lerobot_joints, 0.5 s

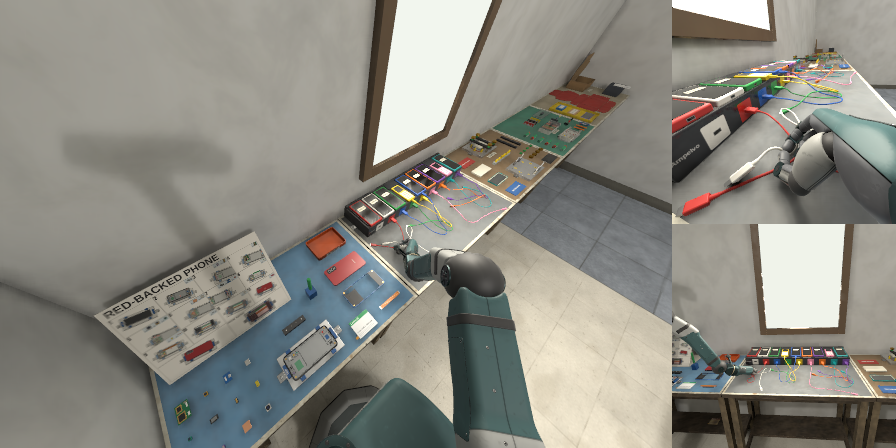R joints -44 70 85 -31 58, 547 513 4, 0 71 -71, 100 1 2, 0, tips 17 44 106, 18 58 107, 7 44 68. Torso joints 698. Base. Head 52 50. Camera -13 234 825, 40 51 -77, 79 -62 0
{"j1.pos": -43.5, "j2.pos": 69.7, "j3.pos": 85.3, "j4.pos": -31.4, "j5.pos": 58.2, "grip.pos": 0, "thumb_x.pos": 17.4, "thumb_y.pos": 43.7, "thumb_z.pos": 105.9, "index_x.pos": 18.4, "index_y.pos": 58.3, "index_z.pos": 107.4, "middle_x.pos": 6.7, "middle_y.pos": 43.8, "middle_z.pos": 67.6, "t1.pos": 697.9, "forward.pos": 0.0, "left.pos": 0.0, "turn_left.pos": 0.0, "pan.pos": 52.0, "tilt.pos": 50.0}

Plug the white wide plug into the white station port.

{"j1.pos": -42.8, "j2.pos": 70.0, "j3.pos": 82.0, "j4.pos": -28.8, "j5.pos": 58.8, "grip.pos": 0, "thumb_x.pos": 17.5, "thumb_y.pos": 45.8, "thumb_z.pos": 104.8, "index_x.pos": 18.8, "index_y.pos": 56.3, "index_z.pos": 106.6, "middle_x.pos": 6.6, "middle_y.pos": 43.8, "middle_z.pos": 67.2, "t1.pos": 697.8, "forward.pos": 0.0, "left.pos": 0.0, "turn_left.pos": 0.0, "pan.pos": 52.0, "tilt.pos": 50.0}
